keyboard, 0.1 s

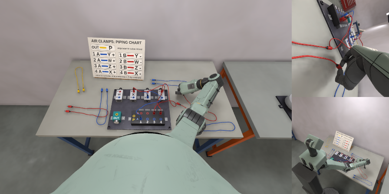R 263 775 568, -6 87 49, -99 1 -14, 1, tips 22 41 128, 25 69 131, 8 54 76, -13 52 67. Base. Head 0 56. Camera 810, 0 83 56, 100 0 0

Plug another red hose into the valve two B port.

> r2 x1
